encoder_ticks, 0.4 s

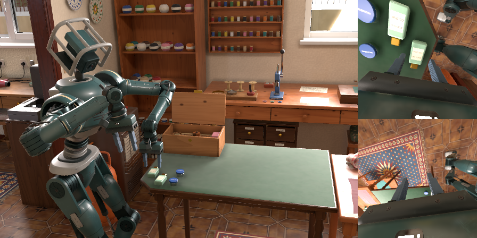R joints 105 76 -79 121 -80 102 -43, 377 -323 1132, 18 1 -98, -98 0 -18, 49. L joints 79 37 -112 126 -116 73 5, 299 118 835, 0 0 -100, -100 0 0, 61. Torso joints 425. Base. Camera 959 -1574 1740, -27 90 -35, 96 27 -5
3243,2908,1152,3429,1136,3214,1556,49,2942,2471,769,3477,731,2873,2101,61,425,0,0,2048

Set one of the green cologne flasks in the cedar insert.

3243,2908,1152,3428,1136,3214,1556,49,2938,2469,768,3473,728,2871,2099,61,425,0,0,2048
